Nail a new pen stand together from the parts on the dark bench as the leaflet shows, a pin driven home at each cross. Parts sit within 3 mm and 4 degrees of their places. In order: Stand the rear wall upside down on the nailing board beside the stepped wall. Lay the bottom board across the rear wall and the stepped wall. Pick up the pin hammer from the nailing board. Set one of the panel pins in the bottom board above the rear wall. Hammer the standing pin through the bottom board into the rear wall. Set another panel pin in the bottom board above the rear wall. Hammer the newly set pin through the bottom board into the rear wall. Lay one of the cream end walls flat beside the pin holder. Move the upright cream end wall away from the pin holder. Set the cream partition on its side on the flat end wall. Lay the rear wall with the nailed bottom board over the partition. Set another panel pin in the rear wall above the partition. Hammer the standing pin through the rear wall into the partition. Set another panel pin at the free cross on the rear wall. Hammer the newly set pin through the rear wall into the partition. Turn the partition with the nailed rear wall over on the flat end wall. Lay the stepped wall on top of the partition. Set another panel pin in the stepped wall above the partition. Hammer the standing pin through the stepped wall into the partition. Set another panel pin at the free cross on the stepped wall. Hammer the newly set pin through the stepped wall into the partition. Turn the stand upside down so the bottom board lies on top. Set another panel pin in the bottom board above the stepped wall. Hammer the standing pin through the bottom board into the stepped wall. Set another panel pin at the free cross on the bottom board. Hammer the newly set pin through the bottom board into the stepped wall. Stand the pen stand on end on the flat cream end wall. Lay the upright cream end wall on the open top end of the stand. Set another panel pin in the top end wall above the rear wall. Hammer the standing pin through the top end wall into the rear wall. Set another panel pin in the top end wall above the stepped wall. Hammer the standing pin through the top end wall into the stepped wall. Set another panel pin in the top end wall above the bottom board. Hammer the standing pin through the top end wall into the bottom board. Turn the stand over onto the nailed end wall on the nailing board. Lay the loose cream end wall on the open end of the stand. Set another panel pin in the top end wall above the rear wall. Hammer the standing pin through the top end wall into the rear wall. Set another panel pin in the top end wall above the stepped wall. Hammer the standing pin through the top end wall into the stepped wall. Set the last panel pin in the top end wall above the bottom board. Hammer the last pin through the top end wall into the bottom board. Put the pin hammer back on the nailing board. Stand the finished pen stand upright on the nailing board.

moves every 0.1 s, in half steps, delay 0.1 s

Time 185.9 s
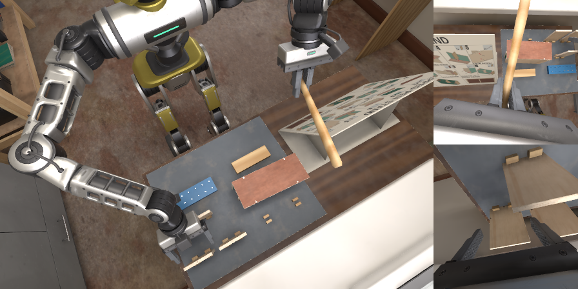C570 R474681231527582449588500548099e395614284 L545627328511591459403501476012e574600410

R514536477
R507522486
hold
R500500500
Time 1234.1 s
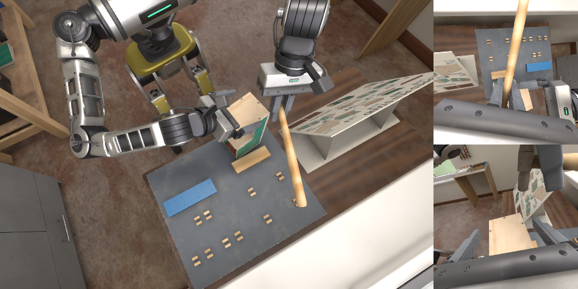C570 R512635324572548551558500418106e407638302 L528620309495593465402490485012e549598391

hold
R500504500
R500514500
R502524502
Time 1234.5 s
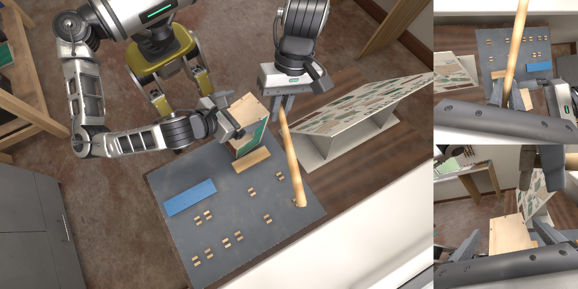C570 R512635324570548552560500420106e407638302 L528620309495593465402490485012e549598391

R503528504
R505526503
R502518502
R500508500500500500484
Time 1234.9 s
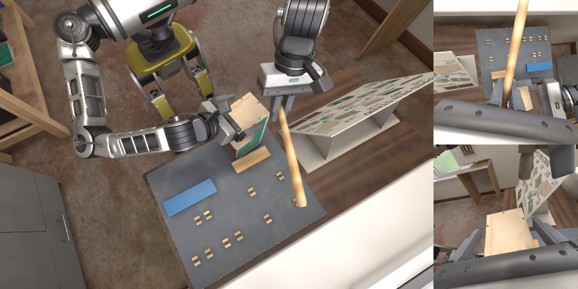C570 R512641325570548552559500420106e407640303 L528620309495593465402490485012e549598391

hold
hold
hold
R500500500500500500486
hold
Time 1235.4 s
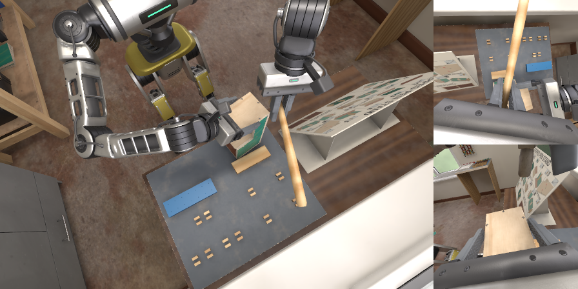C570 R512641324571548552559500420090e407641303 L528620309495593465402490485012e549598391

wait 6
R498498502
hold
hold
hold
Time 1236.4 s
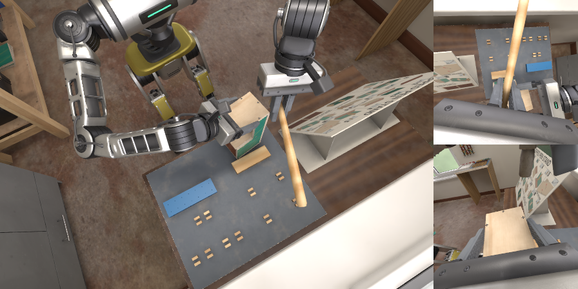C570 R512641325571548552559500420086e407641303 L528620309495593465402490485012e549599391

R494492501500504500500
R490488502500510502500
R486488503500526500500
R482494502500542500500
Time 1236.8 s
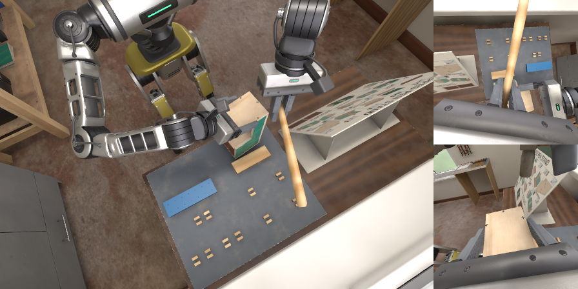C570 R511640325572549549557500418086e405640303 L528620309495593465402490485012e549599391

R484496501502552500500
R492496500502554498500
R500494498502546498500
R500496498502534498500
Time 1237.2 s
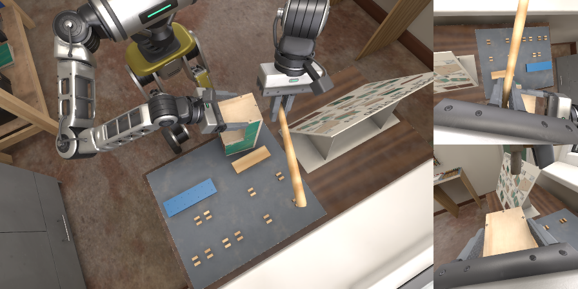C570 R508640325585549521524499403086e396639302 L528620309495593465402490485012e549598391

R500498498502518500500
R498498500502506500500
R500500500
R500504500
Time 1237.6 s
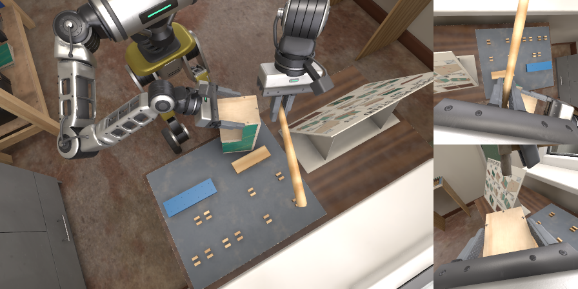C570 R508640325587549508508500400086e396640302 L528620309495593465402490485012e549598391

R500508500500500498500
R498506500
R498502502
hold
